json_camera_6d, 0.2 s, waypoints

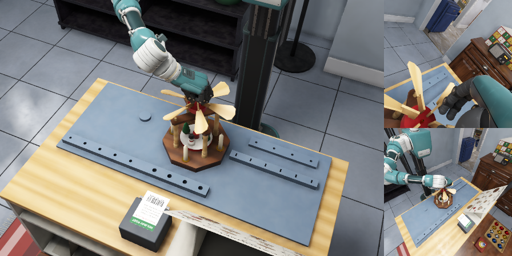R 16 -86 1208, 11 63 77, 99 -5 -10, 13, tips 15 33 125, 24 61 125, 7 61 125, -10 41 64, -22 39 58. Base. Camera 1948, 1 -63 -78
{"arm": {"position": [0.016, -0.086, 1.208], "rotation": [0.018, -0.778, 0.629, 0.994, -0.054, -0.095], "gripper": 0.013, "thumb": [0.015, 0.033, 0.125], "index": [0.024, 0.061, 0.125], "middle": [0.007, 0.061, 0.125], "ring": [-0.010, 0.041, 0.064], "little": [-0.022, 0.039, 0.058]}, "base": [0.000, 0.000, 0.000]}

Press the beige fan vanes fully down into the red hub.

{"arm": {"position": [0.008, -0.088, 1.204], "rotation": [-0.071, -0.672, 0.737, 0.990, 0.041, 0.133], "gripper": 0.013, "thumb": [0.015, 0.033, 0.124], "index": [0.023, 0.061, 0.125], "middle": [0.007, 0.060, 0.125], "ring": [-0.010, 0.041, 0.065], "little": [-0.022, 0.039, 0.058]}, "base": [0.000, -0.001, 0.001]}
